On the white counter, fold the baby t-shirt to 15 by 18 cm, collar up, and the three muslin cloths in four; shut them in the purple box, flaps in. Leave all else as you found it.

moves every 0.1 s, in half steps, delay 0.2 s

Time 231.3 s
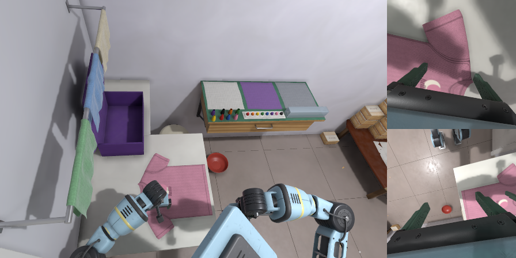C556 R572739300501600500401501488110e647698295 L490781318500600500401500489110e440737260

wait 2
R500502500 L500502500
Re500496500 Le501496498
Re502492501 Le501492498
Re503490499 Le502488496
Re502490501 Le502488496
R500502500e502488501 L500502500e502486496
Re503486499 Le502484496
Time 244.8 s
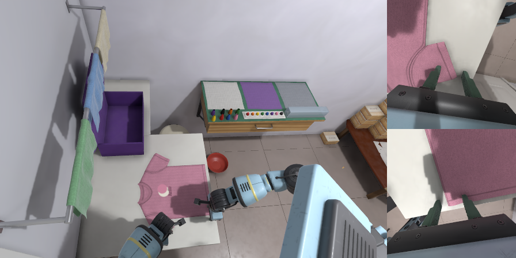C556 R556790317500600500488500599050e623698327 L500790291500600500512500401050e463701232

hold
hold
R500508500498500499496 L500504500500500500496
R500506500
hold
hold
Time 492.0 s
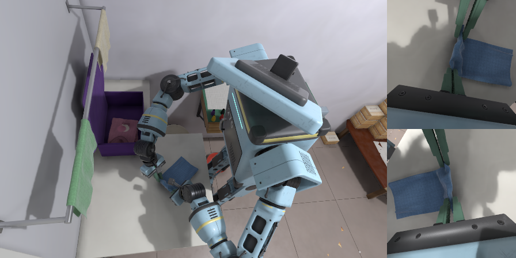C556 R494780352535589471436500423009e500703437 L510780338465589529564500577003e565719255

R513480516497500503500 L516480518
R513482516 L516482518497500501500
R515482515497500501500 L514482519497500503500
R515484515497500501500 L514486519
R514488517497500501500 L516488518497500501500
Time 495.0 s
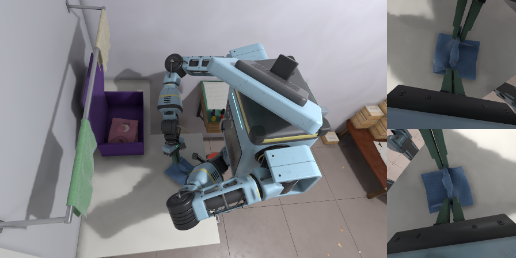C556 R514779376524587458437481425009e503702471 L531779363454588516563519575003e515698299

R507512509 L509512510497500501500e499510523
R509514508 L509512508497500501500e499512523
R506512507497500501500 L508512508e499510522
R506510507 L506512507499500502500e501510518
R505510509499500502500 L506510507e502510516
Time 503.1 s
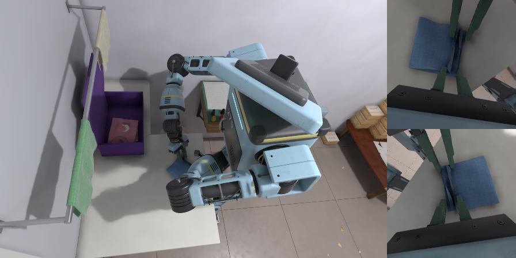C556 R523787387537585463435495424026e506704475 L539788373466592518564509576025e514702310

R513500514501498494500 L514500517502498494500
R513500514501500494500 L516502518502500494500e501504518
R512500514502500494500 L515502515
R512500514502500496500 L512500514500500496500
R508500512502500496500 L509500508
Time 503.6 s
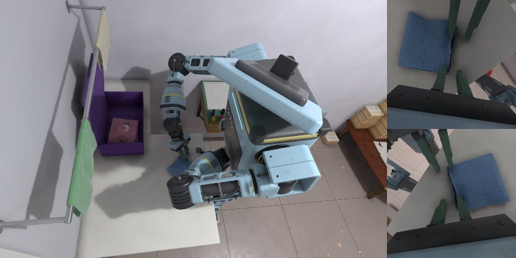C556 R526787391542583465436500424026e507704478 L544788377469593519564506576025e515703314

R505500509 L507500505502500496500
R501498507501500498500 L506498502502500494500
R499494506502500496503 L502494501502500494500
R498488506503500497500 L500486500502500494500
R498482506 L502480501502500494503
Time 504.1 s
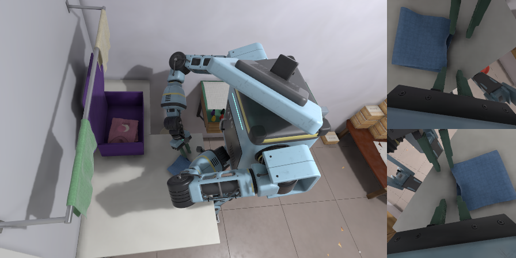C556 R528786393544583465436503424029e508704480 L545787379474594520564502576025e515704314

R497476503503500499500 L503476499502500494500
R496474505504500500500 L502474496502500494500
R494470504 L501468498502500494500
R493468501504500500500 L501466498502500494500e491470490
R491466501504500500500 L502464496502500494500e490466487
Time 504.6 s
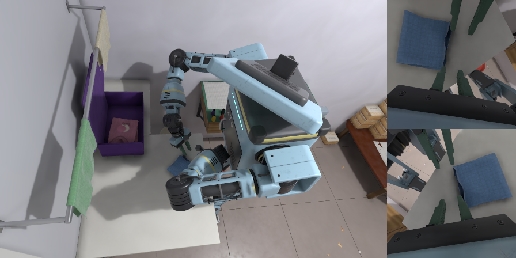C556 R526780394545584468436505424029e507700481 L546780378478595522564497577028e513699310

R489466500504500502500 L501464494502500494500e492468483
R494478499 L500478496502500496500
R498492499 L500492500501500498500
L500500500
hold
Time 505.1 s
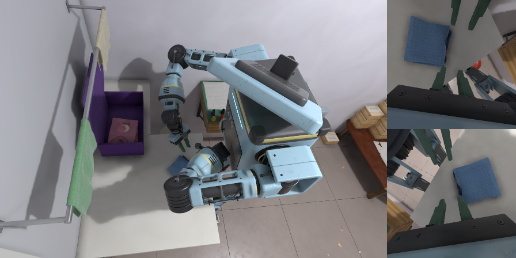C556 R525774395544585470436507424029e506696481 L546774377482595524564493576028e512693307

R500500500500500500503 L497500497
R497496497 L490498478501500498500
R496494494500500500503 L479496458499500497500
R494494489 L473496447497500497500
R493496486 L471494446e518484423
R493496486 L468492447497500497500e531500409
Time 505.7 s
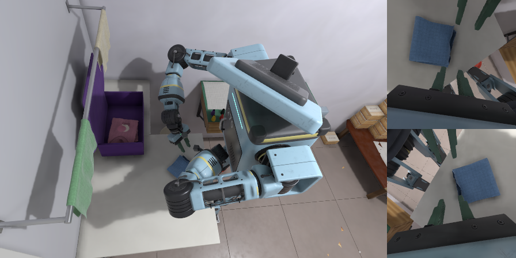C556 R524773394544585470435507424033e505696480 L543773371483596523564492576028e513689298

R494498484500500500503 L468492447497500497503e533496414
R493500482502500501500 L468492449e534492426
R491500476505498504500 L466492448496500498500e533484434
R489500471507498509500 L461492448496502498500e532476442
R488502467510498513500 L459490448496506500500e534478443
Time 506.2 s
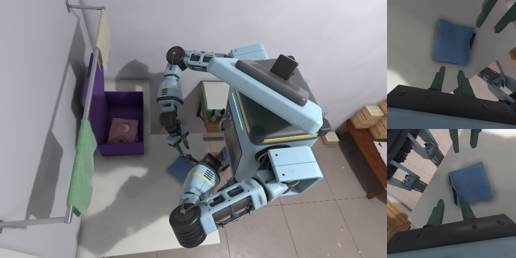C556 R522772389544585471436507424036e503696475 L534771357486597521564492576031e521686277

R490506463513500514500 L458490445494510499500e533472449
R489504460516500518503 L456488442494514499503e531468454
R487502460515498520500 L453486443493518501500e532468457
R490506463514498517500 L455490443493520501500e535480460
R489502465514498517500 L451484446492522503500e531474468
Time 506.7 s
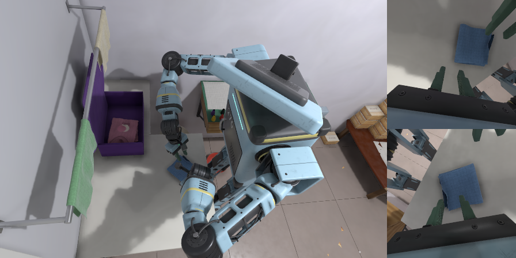C556 R519773380532593482436507424039e497693459 L523768343488598518570496571034e530679263

R494508469513498516500 L452484449492524503500e527478472
R493512471511498516500 L453484453494524504500
R492514473512498514500 L453484458494522504503
R494518473512498514500 L455482463494522504500
R496524474512500514500 L457482468496520505500e511486490
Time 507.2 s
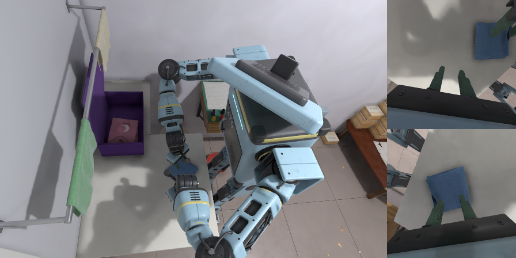C556 R517775371518598494436507424039e495691442 L510764329489598515584502555034e537672256

R495526476510500513500 L459480474496518505500e514498488
R496526479510498511500 L461480479496518505500
R496524485507498509500 L462478482497516507500
R499526491504500506500 L464478482497516507500
R500522496 L466476483497516507500
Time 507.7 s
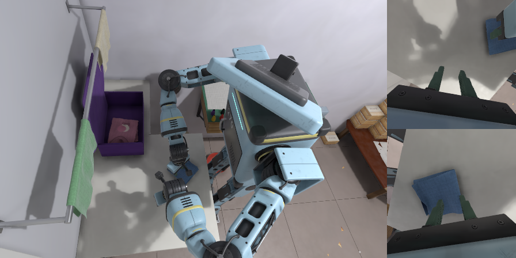C556 R515781364507600504436507424039e498694429 L499759322487598513592507539037e540670254

R500518500 L463472484496516509500
R500516500 L465472485496514509500
R500516500 L467472486496514509500
R500514500 L470472489498516510500
R500512500 L470470489498514510500
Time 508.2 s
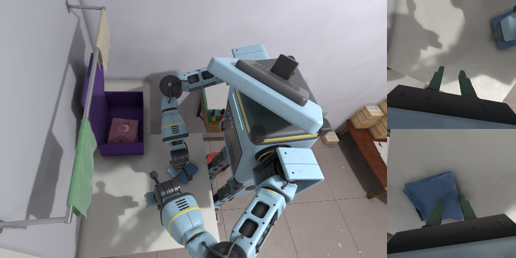C556 R515787364505600505435507424039e499697428 L490752317481597512596516525037e541666253

R500512500 L469468491495514511500
R500510500 L474470495495514511500
R500506500 L484482497
L494494499
hold
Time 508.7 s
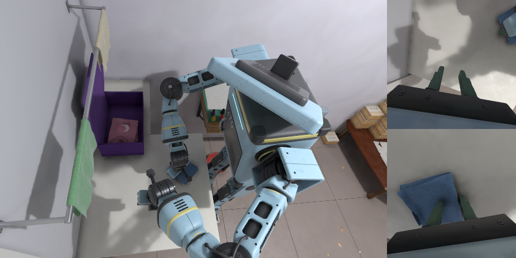C556 R515790364505600505435507424039e499698427 L482744315473596512596525511037e542663253

hold
R502502501500498500497
R503504503500498500493
hold
R505502504501500498496
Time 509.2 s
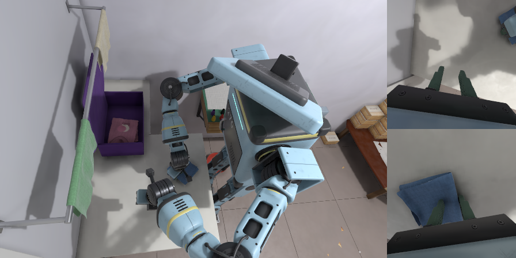C556 R515790364504600505436506423032e499698427 L482744315473596512596525512037e542663253

R504502506
R504502506500500500496e499496497
R504504506 L500498500
R505502504502500501497
R503502503
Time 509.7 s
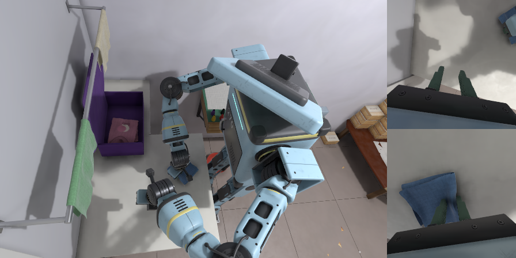C556 R516790365504600505436506423024e499698427 L482744315473596512596525512037e542663253

R501504503500500500496
R502504505
R502504505500500500496
R503504503
R501504503500500500496
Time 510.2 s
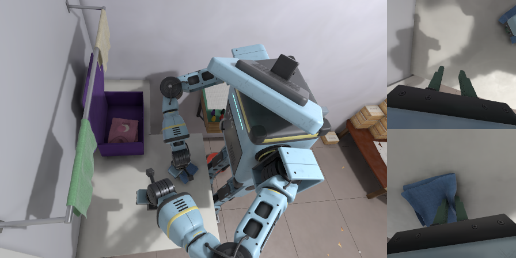C556 R517790366504600506436507423014e499697428 L482744315473596512596525512037e542663253

R503504503
R503504503500500500497
R502504505
R502504505500500500497
R502504505
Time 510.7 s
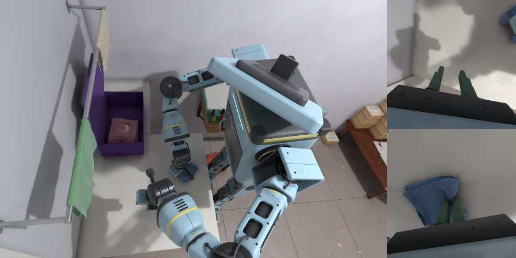C556 R518790366504600506436507423009e499697428 L482744315473596512596525512037e542663253

R502504505 L500500500
R502504505
hold
R501504503
hold
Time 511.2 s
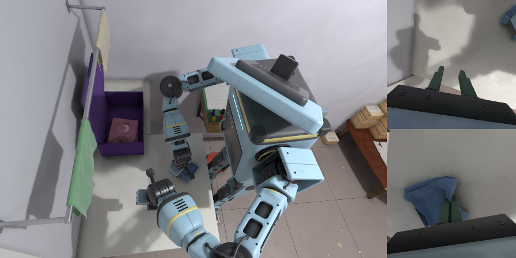C556 R518790367504600505436507423004e499697429 L482744315473596512596525512037e542663253

hold
R501504503
R501502503
R503498503
R504490506497502501500
R504480506
R504474506497500503500
R507472505497500503500
R506470507497500503500
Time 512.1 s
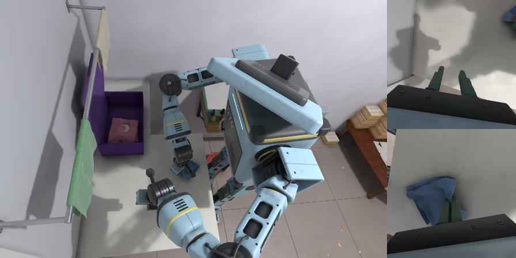C556 R519786368503600504436505424003e498695431 L482744315473596512596525512037e542663253

R506468507497500503500
R506468507497500503500
R505468509497500503500
R504470511
R502472510497500501500
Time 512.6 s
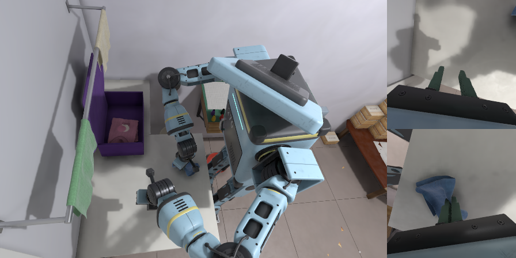C556 R521778370500600500435500424003e496690435 L482744315473596512596525512037e542663253

R502470512
R503468514499500502500
R503468514499500502500
R502468516497500501500
R501466518
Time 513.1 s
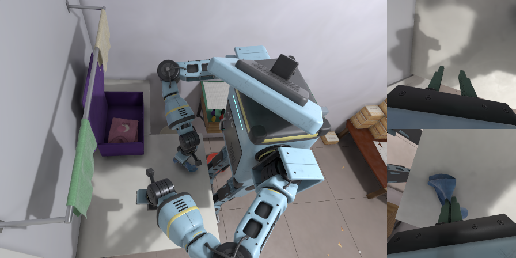C556 R521770374498600498436498424003e494684440 L482744315473596512596525512037e542663253

R503464519
R502464520499500502500e496468520
R500462520
R499462522499500502500
R500464520
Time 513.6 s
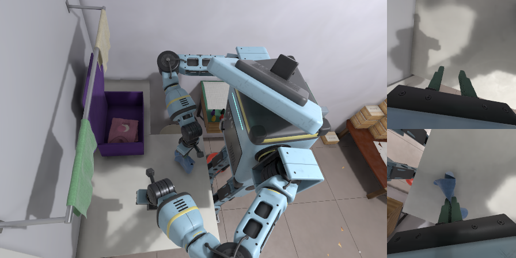C556 R522760379497600497436496424003e493677446 L482744315473596512596525512037e542664253

R501478513
hold
hold
R500500500
hold
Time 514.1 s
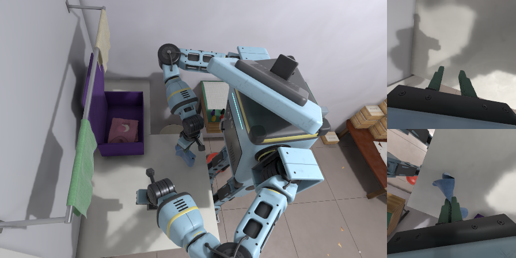C556 R522755382497600497436495424003e493673449 L482744315473596512596525512037e542664253

hold
hold
hold
hold
hold
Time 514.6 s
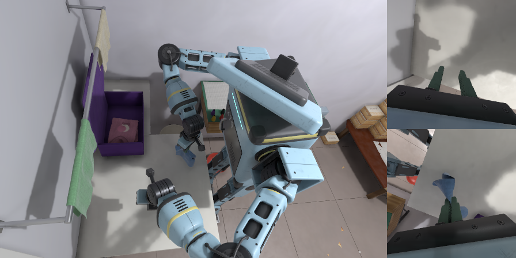C556 R522755382497600497436495424003e493673449 L482744315473596512596525512037e542664253

hold
hold
hold
hold
R490478513502494501500
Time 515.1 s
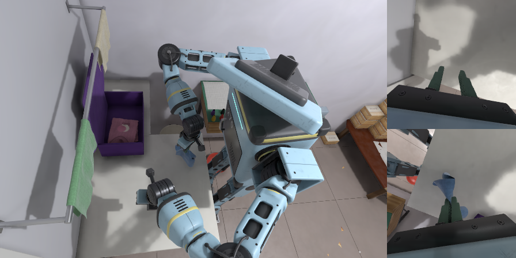C556 R522755382497600497436495424003e493673449 L482744315473596512596525512037e542664253

R479458528505488504500
R472450536507486505500
R471454537507486503500
R466456538507484505500
R465458540507484505500
